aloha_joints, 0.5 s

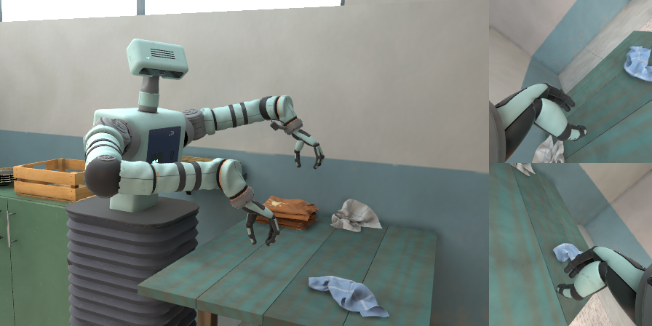R joints 60 67 -55 110 79 -65 50, 526 -196 935, 0 0 -100, 88 48 0, 23, tips 13 22 104, 18 57 106, 4 57 105. L joints 98 60 -73 107 97 -97 105, 548 139 1088, 0 0 -100, -100 -9 0, 39, tips 13 -13 105, 18 -65 105, 3 -65 105. Torso joints 249. Base. Camera 926 -1256 1324, -39 91 -16, 92 40 3
[1.719, 1.049, -1.270, 1.859, 1.699, -1.701, 1.838, 0.49, 0.013, -0.013, 0.105, 0.018, -0.065, 0.105, 0.003, -0.065, 0.105, 1.052, 1.164, -0.964, 1.922, 1.387, -1.142, 0.864, 0.28, 0.013, 0.022, 0.104, 0.018, 0.057, 0.106, 0.004, 0.057, 0.105, 0.249, 0.000, 0.000, 0.000]

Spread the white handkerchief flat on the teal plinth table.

[1.646, 1.146, -1.253, 1.880, 1.654, -1.639, 1.758, 0.49, 0.013, -0.014, 0.105, 0.018, -0.066, 0.105, 0.003, -0.066, 0.105, 1.052, 1.164, -0.964, 1.923, 1.387, -1.142, 0.865, 0.28, 0.013, 0.021, 0.104, 0.018, 0.058, 0.106, 0.004, 0.057, 0.105, 0.249, 0.000, 0.000, 0.000]
